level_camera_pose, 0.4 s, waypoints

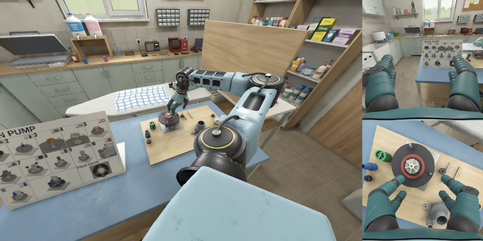R -26 427 580, -21 96 21, 71 0 71, 69, tips 19 -42 131, 19 43 131, -19 43 131, -19 -44 131. L -440 220 -281, -44 7 89, 90 6 44, 112, tips 19 66 131, 19 -66 131, -19 -66 131, -19 66 131. Base. Head -65 42. Camera 1421, 0 67 74, 100 0 0
R494607395479596521571500571069t500500500i500500500m500500500r500500500 L390555180456507589590506544112t500500500i500500500m500500500r500500500 B500500500 E500500

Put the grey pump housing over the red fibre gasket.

R522611385483596521579500561047t500512499i500483498m500484498r500517498
